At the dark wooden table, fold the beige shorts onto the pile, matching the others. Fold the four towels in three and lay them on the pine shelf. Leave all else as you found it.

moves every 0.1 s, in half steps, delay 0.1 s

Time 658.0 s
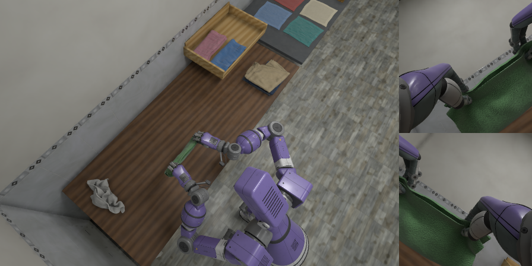C566 R501803379436570533439428533003t512542623i517559627m503560625r487553620e612804395 L474803343452569554546572449003t516463625i521446627m505445624r488446620e493840253

B506467500
B506467500
B506465500
B506464501
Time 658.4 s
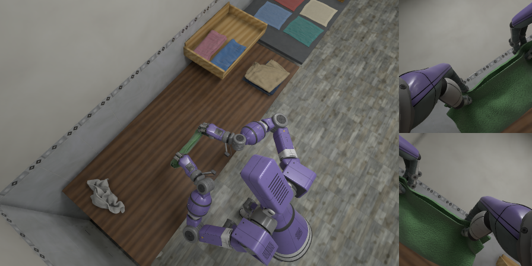C566 R508803392436570533438428533003t512542623i517559627m503560625r487553620e619804409 L481803356452569554546572449003t516463625i521446627m505445624r488446620e501840267

B506464501
B507463500
B507462500
B507461500
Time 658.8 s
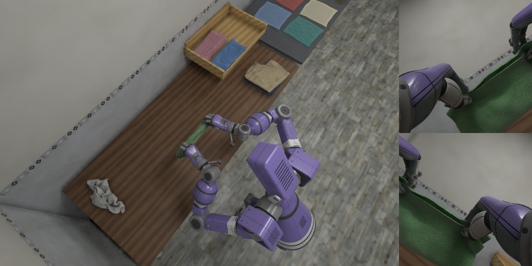C566 R515803404436570533438428532003t512542623i517559627m503560625r487553620e625804420 L488803368452569554546572449003t516463625i521446627m505445624r488446620e506840278

B506461500
B506461500
B507460500
B507461500
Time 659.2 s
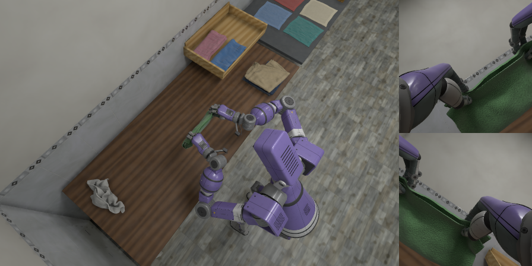C566 R524803420436570533438428532003t512542623i517559627m503560625r487553620e633804435 L496803384452569554546572449003t516463625i521446627m505445624r488446620e515840293

L497500500 B507460501
B507460501
B507459500
B507460500
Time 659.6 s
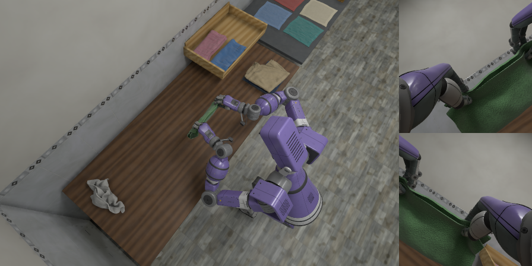C566 R532803435436570533438428532003t512542623i517559627m503560625r487553620e641804451 L504803399452569554546572449003t516463625i521446627m505445624r488446620e523840309

B507460500
B507460500
B507459500
B507461500
